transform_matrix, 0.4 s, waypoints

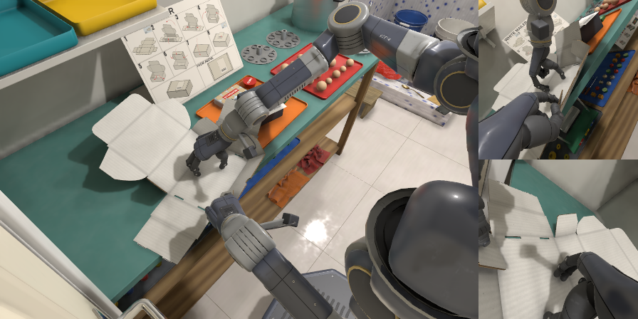R 546 -6 838, 8 -5 -100, 65 76 2, 57, tips 13 10 124, 24 81 125, 6 82 125, -10 41 65, -22 39 59. L 387 111 860, 15 -10 -98, -82 55 -18, 0, tips 33 -78 94, 29 -111 121, 5 -40 64, -10 -37 59, -22 -37 54. Base. Camera 162 411 1544, 36 -54 -76, -82 -58 2
right matrix: -0.754 0.652 0.081 0.546 0.650 0.758 -0.050 -0.006 -0.094 0.015 -0.995 0.838; gripper: 0.057; thumb: 0.013 0.010 0.124; index: 0.024 0.081 0.125; middle: 0.006 0.082 0.125; ring: -0.010 0.041 0.065; little: -0.022 0.039 0.059
left matrix: -0.557 -0.817 0.148 0.387 -0.831 0.549 -0.096 0.111 -0.003 -0.177 -0.984 0.860; gripper: 0.000; thumb: 0.033 -0.078 0.094; index: 0.029 -0.111 0.121; middle: 0.005 -0.040 0.064; ring: -0.010 -0.037 0.059; little: -0.022 -0.037 0.054
base: 0.000 0.000 0.000

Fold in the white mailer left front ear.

right matrix: -0.753 0.652 0.089 0.546 0.652 0.757 -0.039 -0.009 -0.093 0.029 -0.995 0.828; gripper: 0.055; thumb: 0.015 0.012 0.124; index: 0.024 0.082 0.125; middle: 0.006 0.081 0.125; ring: -0.010 0.041 0.064; little: -0.021 0.039 0.058
left matrix: -0.558 -0.817 0.146 0.389 -0.830 0.550 -0.095 0.111 -0.002 -0.175 -0.985 0.859; thumb: 0.033 -0.079 0.095; index: 0.030 -0.110 0.121; little: -0.021 -0.038 0.054
